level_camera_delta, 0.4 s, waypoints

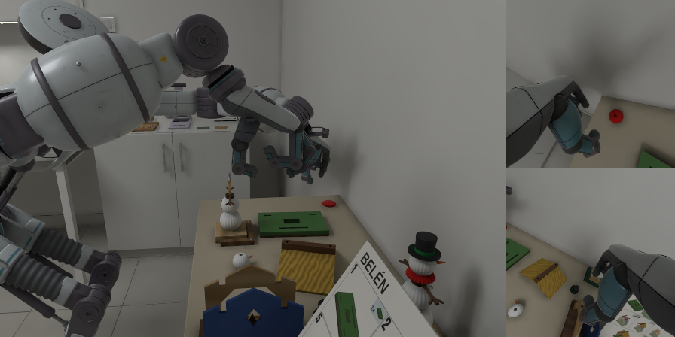R 32 238 632, 1 100 0, 100 -1 -1, 30, tips 24 23 135, 24 93 136, 8 54 93. L 198 435 1143, -2 100 1, -59 0 -81, 37, tips 23 -19 142, 23 -97 143, 8 -54 93. Base. Camera 522, 0 33 94, 100 1 0

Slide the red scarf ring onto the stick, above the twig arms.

R517462420499523501501t500500500i500500500m500500500 L542521484503473497499t500500500i499500500m500500500 B500500500
